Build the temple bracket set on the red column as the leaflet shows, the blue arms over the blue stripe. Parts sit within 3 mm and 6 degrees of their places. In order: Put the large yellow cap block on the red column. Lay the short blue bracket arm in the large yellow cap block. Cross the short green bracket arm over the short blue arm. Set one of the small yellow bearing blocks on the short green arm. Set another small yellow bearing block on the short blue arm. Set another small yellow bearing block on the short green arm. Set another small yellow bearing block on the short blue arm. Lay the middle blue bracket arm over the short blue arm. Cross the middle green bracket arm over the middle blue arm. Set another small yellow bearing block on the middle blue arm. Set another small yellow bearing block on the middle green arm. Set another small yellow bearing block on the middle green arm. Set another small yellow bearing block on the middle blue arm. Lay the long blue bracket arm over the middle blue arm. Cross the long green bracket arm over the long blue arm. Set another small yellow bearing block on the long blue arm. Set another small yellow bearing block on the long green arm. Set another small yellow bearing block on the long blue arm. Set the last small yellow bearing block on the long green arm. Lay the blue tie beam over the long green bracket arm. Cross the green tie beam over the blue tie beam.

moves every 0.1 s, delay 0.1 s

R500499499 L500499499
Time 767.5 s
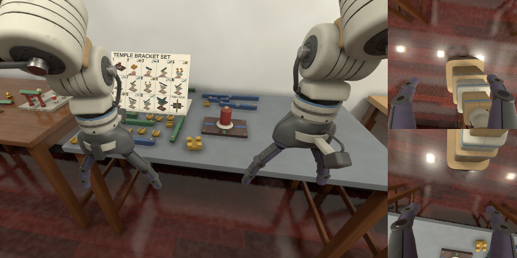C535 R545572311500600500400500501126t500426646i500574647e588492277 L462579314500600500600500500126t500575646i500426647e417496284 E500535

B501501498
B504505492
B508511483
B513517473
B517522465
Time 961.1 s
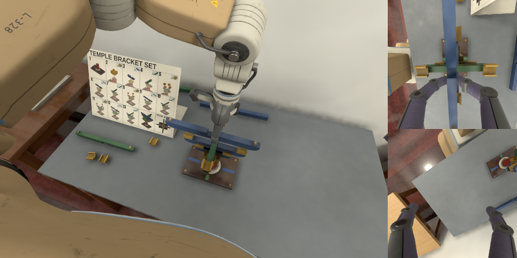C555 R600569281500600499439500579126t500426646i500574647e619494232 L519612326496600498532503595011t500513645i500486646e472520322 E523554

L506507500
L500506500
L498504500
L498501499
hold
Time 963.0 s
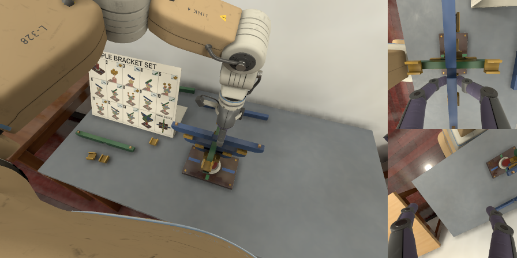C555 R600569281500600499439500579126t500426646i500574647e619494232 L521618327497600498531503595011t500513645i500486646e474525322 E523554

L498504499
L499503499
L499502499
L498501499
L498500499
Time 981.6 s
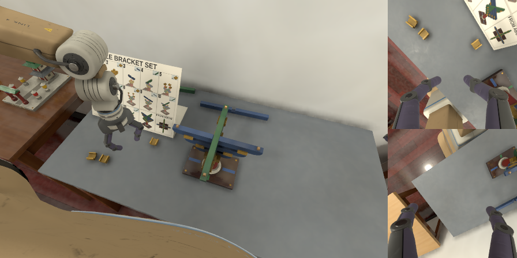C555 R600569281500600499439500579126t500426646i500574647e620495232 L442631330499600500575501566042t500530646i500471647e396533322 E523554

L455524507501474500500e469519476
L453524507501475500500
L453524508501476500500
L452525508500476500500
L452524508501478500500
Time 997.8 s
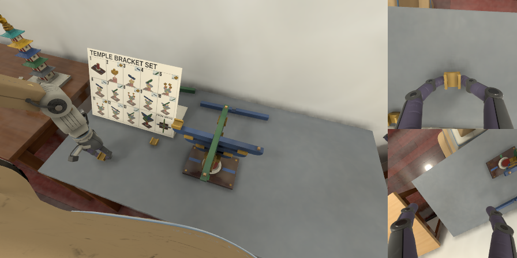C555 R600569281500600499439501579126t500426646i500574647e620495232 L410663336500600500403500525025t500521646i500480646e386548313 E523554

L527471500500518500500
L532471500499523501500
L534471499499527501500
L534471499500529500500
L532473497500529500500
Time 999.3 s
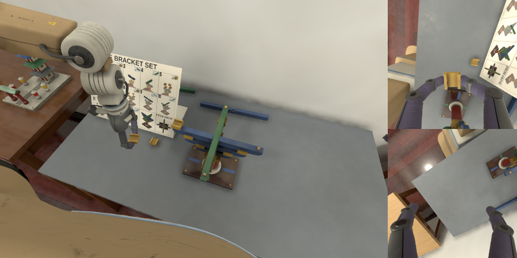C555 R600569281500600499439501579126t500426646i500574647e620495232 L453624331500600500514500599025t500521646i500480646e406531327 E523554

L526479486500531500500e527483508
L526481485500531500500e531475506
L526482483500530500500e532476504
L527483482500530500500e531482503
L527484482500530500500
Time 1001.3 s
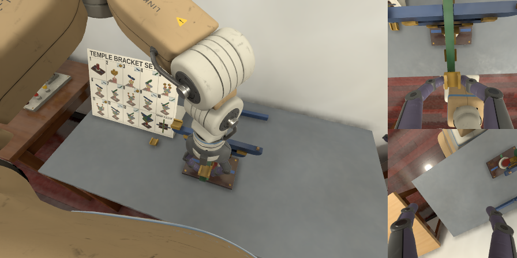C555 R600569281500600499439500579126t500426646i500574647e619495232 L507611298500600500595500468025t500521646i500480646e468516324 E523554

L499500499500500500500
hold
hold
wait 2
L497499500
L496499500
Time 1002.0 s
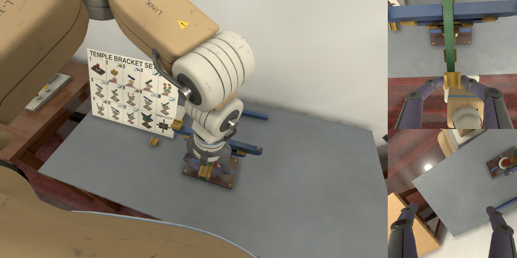C555 R600569281500600499439500579126t500426646i500574647e619495232 L507611298500600500595500468025t500521646i500480646e468516324 E523554

hold
hold
hold
L498500499
L498502499499500500500
L498504499
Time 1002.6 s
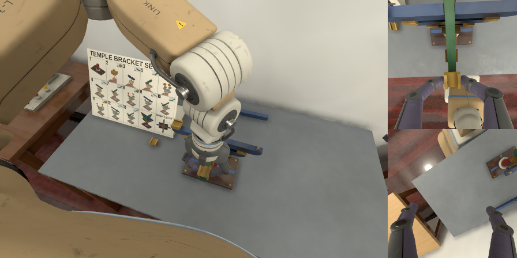C555 R600569281500600499439500579126t500426646i500574647e619495232 L506612298500600500595500468025t500521646i500480646e467516324 E523554

L498504500
L498504499
L499504499
L499503499
L499502499
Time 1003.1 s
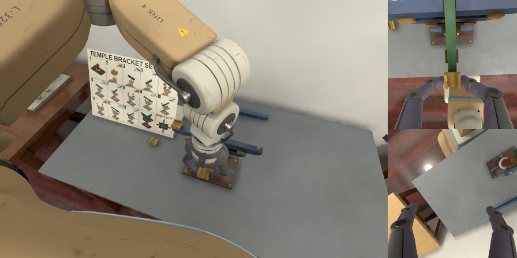C555 R600569281500600499439500579126t500426646i500574647e619495232 L506614298500600499595500468025t500521646i500480646e468519325 E523554

L498501499
L498500499
hold
hold
Lt500494498i500508498
Lt500501500i500501500
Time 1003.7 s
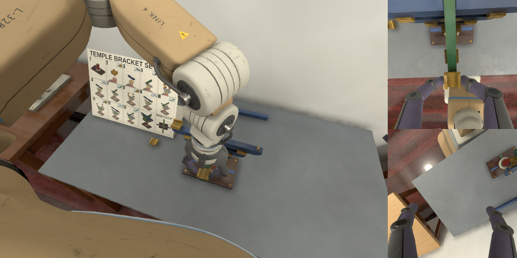C555 R600569281500600499439500579126t500426646i500574647e619495232 L506615298500600499595500468025t500521646i500480646e468519325 E523554

Lt500502500i500498500
Lt500504500i500496500
Lt500505500i500494500
hold
hold
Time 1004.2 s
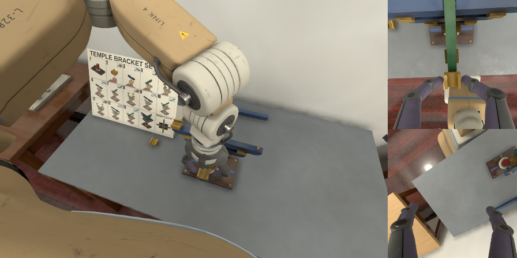C555 R600569281500600499439500579126t500426646i500574647e619495232 L506615298500600499595500468035t500526646i500475647e468519325 E523554

hold
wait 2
L499496499
L499491499
L498484500
L496479503500498500500t500502500i500498500
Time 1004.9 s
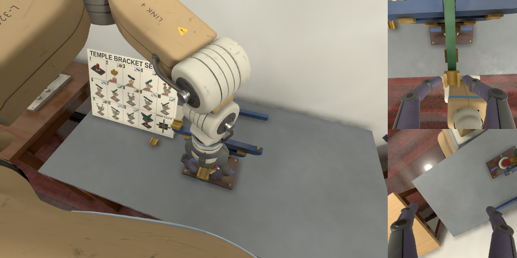C555 R600569281500600499439500579126t500426646i500574647e619495232 L506613298500600499595500468039t500528646i500473647e468518325 E523554

L490478511499491500500
L484480519499483500500i500499500
L478483526498477500500
L476486529497473501500
L475490528497472501500e463496507
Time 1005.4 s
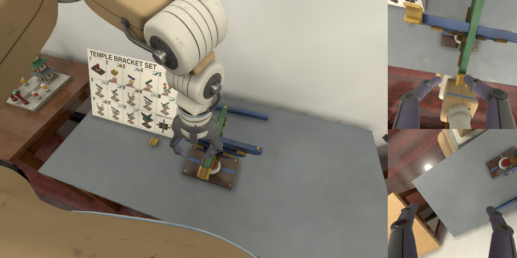C555 R600569281500600499439500579126t500426646i500574647e619495232 L500603307500600497600499494042t500530646i500471647e456512328 E523554

L475492528498470500500
L474495527498470499500
L474498525498470499500
L476502524497470499500
L477505523498470499500
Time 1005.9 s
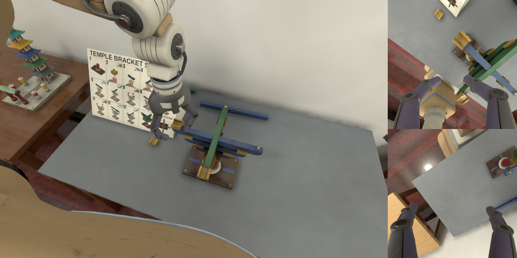C555 R600569281500600500439500579126t500426646i500574647e620495232 L487601322504600493588500547042t500530646i500471647e435513330 E523554

L477507522498470499500
L477509520498470498500
L477511519499469498500
L479513518499469498500
L480515517499469498500e477513496
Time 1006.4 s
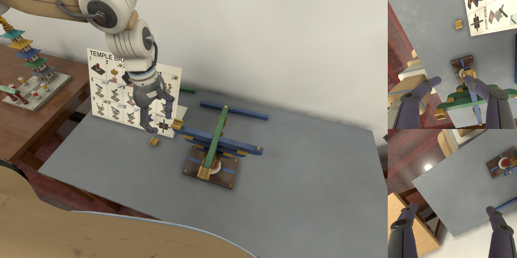C555 R600569281500600499439500579126t500426646i500574647e620495232 L476606333512599493550500586042t500530646i500471647e419519330 E523554

L481517516500470497500e480514495
L482519515500470497500e481516495
L484520514500470497500e482516495
L484522513500469497500e486515495
L485523512501469497500e488516495
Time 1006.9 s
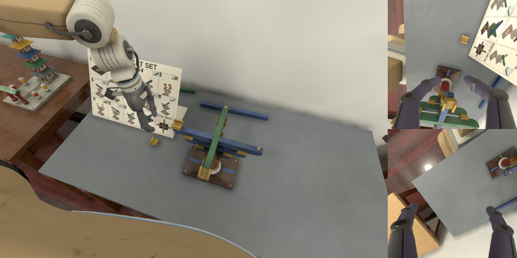C555 R600570281500600499439501579126t500426646i500574647e620495232 L466618343519598501491501600042t500530646i500471647e405529327 E523554

L486525512502469497500
L487527511502470498500
L488528510502469498500
L490529510502469497500
L492532510502470497500
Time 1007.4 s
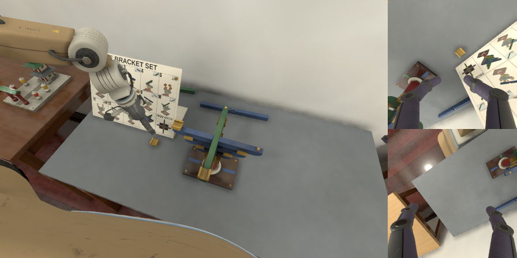C555 R600570281500600499439500579126t500426646i500574647e620495232 L460632349519597513444500583042t500530646i500471647e401537325 E523554

L493534510502470498500
L495534509503472498500
L497535508503474498500
L499532506503478499500e517521505
L500526503502483500500
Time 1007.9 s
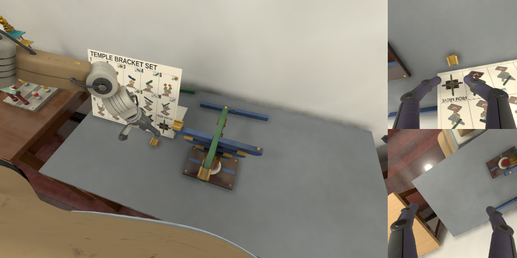C555 R600570281500600499439501579126t500426646i500574647e620495232 L457651355513596525410500545042t500530646i500471647e404549325 E523554

L501517501501489500500
L501509500501494499500
hold
hold
L500499499500500500500
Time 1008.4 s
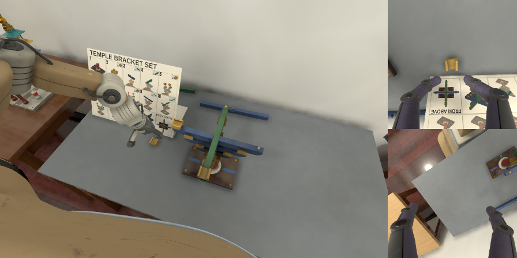C555 R600569281500600499439501579126t500426646i500574647e620495232 L457657356509596528405500531042t500530646i500471647e409553326 E523554

L500499499
hold
L500502499
L500507499
L500514498
L500518498
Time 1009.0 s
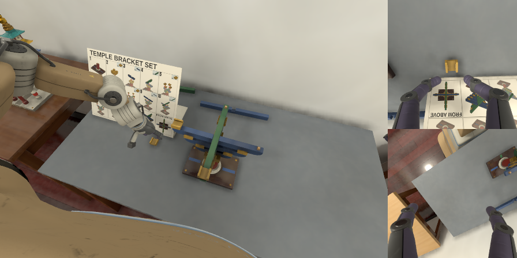C555 R600569281500600499439501579126t500426646i500574647e620495232 L457659356509596528405500531042t500530646i500471647e409555326 E523554

L500518498
L500516498
L500512499
L499508499t500495500i500505500
L499505499
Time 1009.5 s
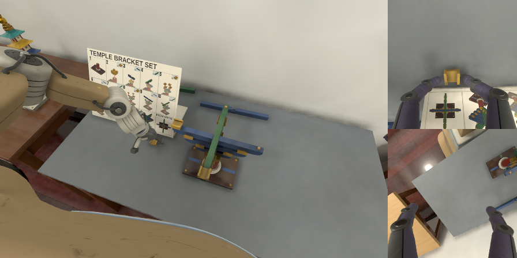C555 R600569281500600499439501579126t500426646i500574647e620495232 L457668355509596528405500531042t500530646i500471647e412560326 E523554

L500503499i500505500
Lt500496500i500505500
Lt500496500i500505500
Lt500496500i500505500
Lt500501500i500501500
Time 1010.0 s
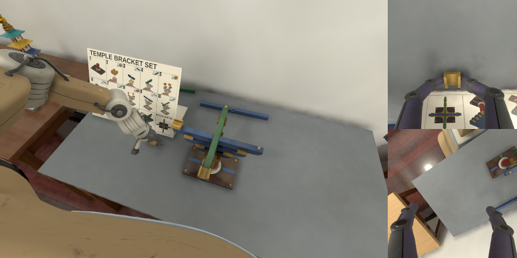C555 R600569281500600499439500579126t500426646i500574647e620495232 L457670355509596528405500531028t500522646i500478647e413562325 E523554

Lt500496499i500507498
Lt500492497i500513495
Lt500488496i500516494
hold
Li500515495
L501498498
hold
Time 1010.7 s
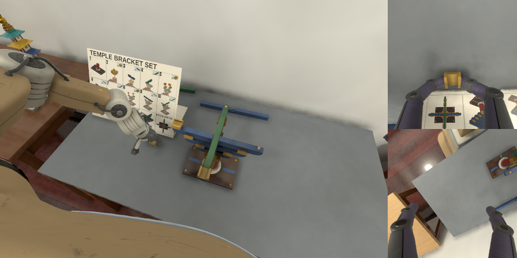C555 R600569281500600499439501579126t500426646i500574647e620495232 L457670355509596528405500531025t500522645i500480646e413562325 E523554

hold
hold
R502498498500499500500e498496499 L500499499
R505497496500498500500e498494496
R511495493500495500500e499493491
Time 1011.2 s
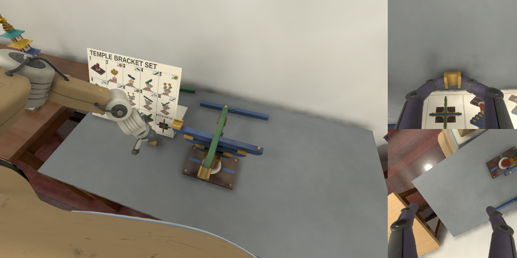C555 R601569281500600499438501579126t500426646i500574647e619493231 L458670355509596528405500531025t500522645i500480646e413562325 E523554

R517495490500491500500e500493487
R522498486501487500500e501493482
R524502483501485500500e502494480
R522505482500486500500e504499483
R517506484500489500500e506503488
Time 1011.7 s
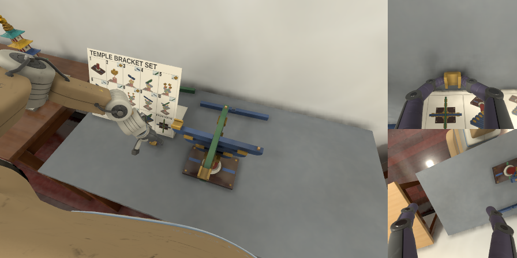C555 R610568276500600500425500567126t500426646i500574647e620491222 L458670355509596528405500531025t500522645i500480646e413562325 E523554

R510505488500494499500
R505503493500497499500
R502501497
hold
hold
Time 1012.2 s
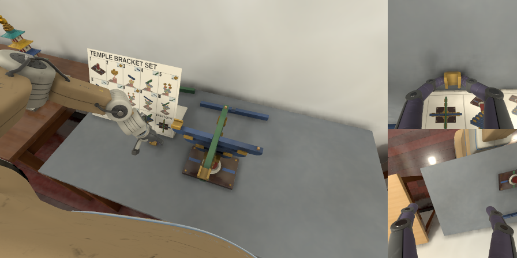C555 R615571271500600500418500558126t500426646i500574647e623492218 L458670355509596528405500531025t500522645i500480646e413562326 E523554

L500497499
L500496499
L499494500
L499491499
L500481499
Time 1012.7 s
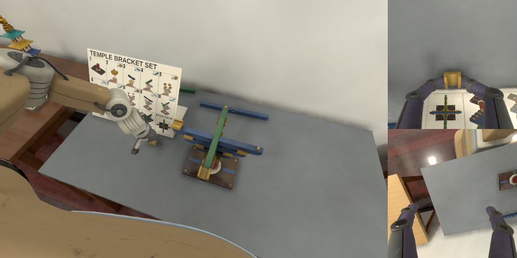C555 R615571271500600500418500558126t500426646i500574647e623492218 L457668355509596528405500531025t500522645i500480646e413561326 E523554

L501469499e493481504
L505456501e495475506
L511448504e500471508
L520444508
L528446510500501501500
